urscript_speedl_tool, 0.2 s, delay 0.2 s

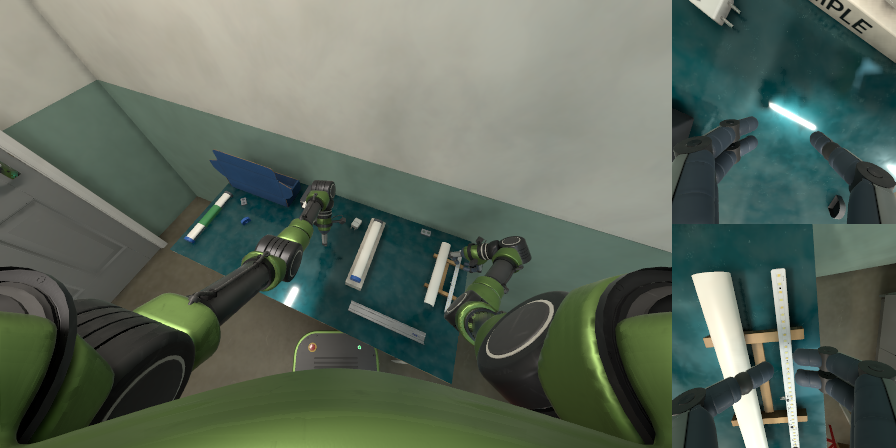R 524 903 334, 0 100 -1, 89 0 -46, 19, tips 0 -18 129, 12 17 131, -12 17 131. L -47 867 456, 0 100 0, 0 0 -100, 56, tips 0 37 146, 12 -36 147, -12 -36 147. Base. Camera 952, 0 86 51, 100 0 0

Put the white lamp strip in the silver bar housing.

speedl(in_tool([-0.002, -0.001, 0.033, 0.00, 0.00, 0.00]), a=5) # right
rq_move(216) # right
set_thumb([0.000, 0.000, 0.000]) # right
set_index([0.000, 0.000, 0.000]) # right
set_middle([0.000, 0.000, 0.000]) # right
speedl(in_tool([0.000, 0.000, 0.000, 0.00, 0.00, 0.00]), a=5) # left
rq_move(140) # left
set_thumb([0.000, 0.000, 0.000]) # left
set_index([0.000, 0.000, 0.000]) # left
set_middle([0.000, 0.000, 0.000]) # left
set_base([0.000, 0.000, 0.00])
